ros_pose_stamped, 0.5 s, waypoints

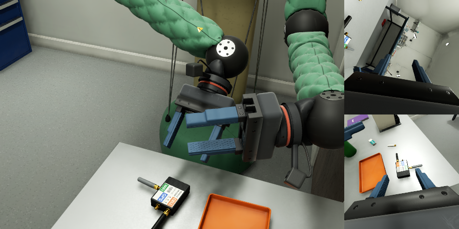R 959 190 86, 78 -13 -62, -16 -99 0, 72. L 1055 233 208, 42 -90 -10, 24 1 97, 60. Camera 1455 353 552, -75 -29 -59, -37 93 0
right_pose: {position: {x: 0.9587, y: 0.1901, z: 0.0861}, orientation: {x: 0.896, y: -0.074, z: 0.436, w: 0.036}}
right_gripper: {position: 0.0720}
left_pose: {position: {x: 1.0547, y: 0.2335, z: 0.2076}, orientation: {x: 0.701, y: 0.239, z: 0.068, w: 0.669}}
left_gripper: {position: 0.0604}

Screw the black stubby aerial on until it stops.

right_pose: {position: {x: 0.9429, y: 0.1925, z: 0.1199}, orientation: {x: 0.897, y: -0.072, z: 0.433, w: 0.039}}
left_pose: {position: {x: 1.0549, y: 0.2341, z: 0.2069}, orientation: {x: 0.701, y: 0.239, z: 0.068, w: 0.668}}
